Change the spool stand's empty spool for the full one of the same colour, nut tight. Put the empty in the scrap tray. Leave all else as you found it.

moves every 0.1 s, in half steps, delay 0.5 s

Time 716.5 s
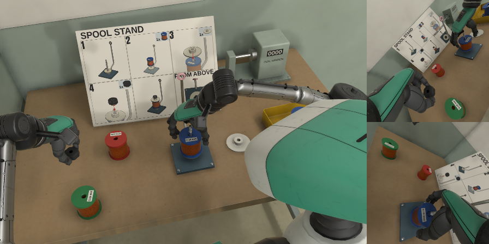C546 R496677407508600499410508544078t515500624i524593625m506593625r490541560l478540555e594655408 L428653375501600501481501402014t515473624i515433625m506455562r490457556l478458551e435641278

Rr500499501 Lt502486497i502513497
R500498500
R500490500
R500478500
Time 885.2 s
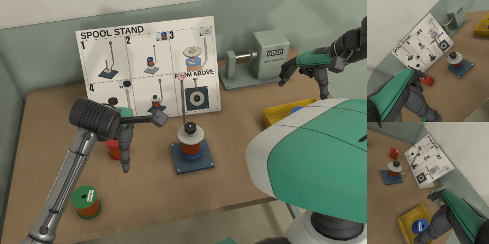C546 R569645415500600500429500570096t515488623i524604625m506607625r490540566l478539560e654649394 L462646373499600500503500400072t515512623i516394624m506456574r490459566l479461560e434642282

hold
hold
hold
hold
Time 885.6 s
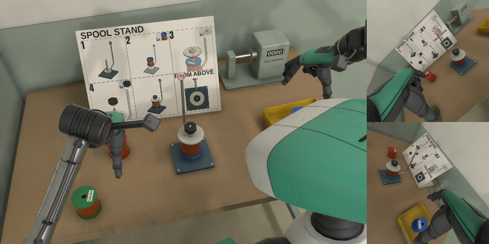C546 R570644414500600500430500572096t515488623i524604625m506607625r490540566l478539560e654648393 L458646370499600500507500400072t515512623i516394624m506456574r490459566l479461560e435642278

hold
hold
hold
hold
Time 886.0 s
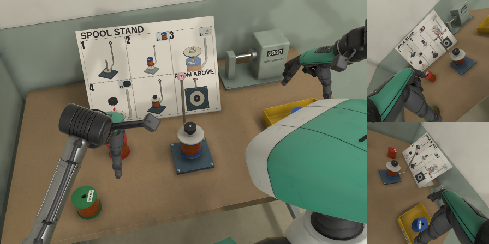C546 R570644414500600500430500572096t515488623i524604625m506607625r490540566l478539560e654648393 L459646370499600500507500400072t515512623i516394624m506456574r490459566l479461560e435642278

hold
R501500499
hold
hold
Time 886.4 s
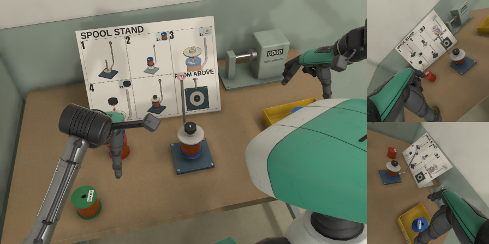C546 R570644414500600500430500572096t515488623i524604625m506607625r490540566l478539560e654648393 L459646370499600500507500400072t515512623i516394624m506456574r490459566l479461560e435642278

done
